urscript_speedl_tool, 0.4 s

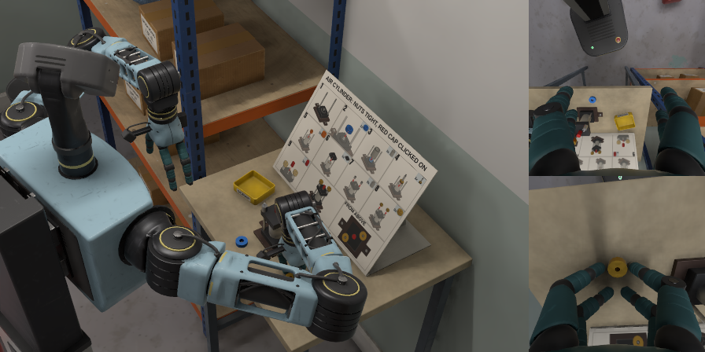R 85 1235 965, 8 100 3, -44 0 90, 31, tips 19 -23 131, 19 24 131, -19 13 128, -19 -12 128. L -201 1023 1102, 0 100 0, -48 0 88, 112, tips 19 66 131, 19 -66 131, -19 -66 131, -19 66 131. Base. Camera 1255, 0 69 72, 100 -1 0

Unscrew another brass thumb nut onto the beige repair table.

speedl(in_tool([-0.002, 0.001, -0.014, 0.00, 0.00, 0.00]), a=5) # right
rq_move(174) # right
set_thumb([0.000, 0.003, 0.000]) # right
set_index([0.000, -0.005, 0.000]) # right
set_middle([0.000, 0.009, 0.002]) # right
set_ring([0.000, -0.012, 0.003]) # right
speedl(in_tool([0.000, 0.000, 0.000, 0.00, 0.00, 0.00]), a=5) # left
rq_move(0) # left
set_thumb([0.000, 0.000, 0.000]) # left
set_index([0.000, 0.000, 0.000]) # left
set_middle([0.000, 0.000, 0.000]) # left
set_ring([0.000, 0.000, 0.000]) # left
set_base([0.000, 0.000, 0.000])
